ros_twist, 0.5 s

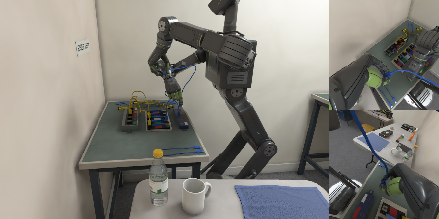R 290 72 173, -32 -3 -95, -4 100 -2, 0, tips 15 39 124, 16 58 125, 7 45 62, -10 42 56, -22 42 51. L 392 180 357, -40 -23 -89, -89 33 32, 12, tips 14 -31 125, 24 -57 126, 7 -59 125, -10 -43 56, -22 -42 51. Base. Camera 500 1186 553, -10 -93 -35, -99 11 -1

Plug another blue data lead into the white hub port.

right_twist: {linear: {x: -0.051, y: -0.086, z: -0.134}, angular: {x: 0.01, y: 0.04, z: -0.13}}
right_gripper: {position: 0.000}
right_thumb: {thumb_x: 0.000, thumb_y: 0.000, thumb_z: 0.000}
right_index: {index_x: 0.000, index_y: 0.000, index_z: 0.000}
right_middle: {middle_x: 0.000, middle_y: 0.000, middle_z: 0.000}
right_ring: {ring_x: 0.000, ring_y: 0.005, ring_z: -0.002}
right_little: {little_x: 0.000, little_y: 0.000, little_z: 0.000}
left_twist: {linear: {x: -0.019, y: -0.017, z: -0.221}, angular: {x: -0.40, y: 0.35, z: -0.33}}
left_gripper: {position: 0.000}
left_thumb: {thumb_x: 0.000, thumb_y: 0.000, thumb_z: 0.000}
left_index: {index_x: 0.000, index_y: 0.000, index_z: 0.000}
left_middle: {middle_x: 0.000, middle_y: 0.000, middle_z: 0.000}
left_ring: {ring_x: 0.000, ring_y: 0.000, ring_z: 0.000}
left_little: {little_x: 0.000, little_y: 0.000, little_z: 0.000}
cmd_vel: {linear: {x: 0.000, y: 0.000}, angular: {z: 0.000}}
